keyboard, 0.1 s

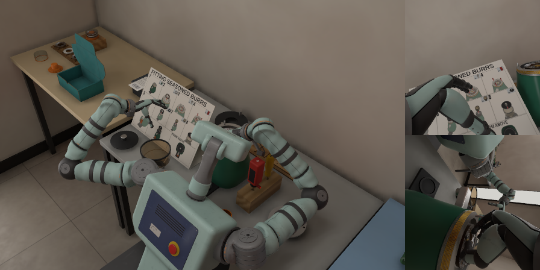R 119 980 1112, 0 72 70, -100 0 1, 9, tips 15 24 91, 15 54 92, 6 36 62. L -172 965 1227, 62 79 -4, -51 36 -78, 81, tips 13 10 103, 18 -89 104, 3 -89 105. Base. Camera 1193, 1 66 76, 100 -1 0

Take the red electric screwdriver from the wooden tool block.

R> r6 w1
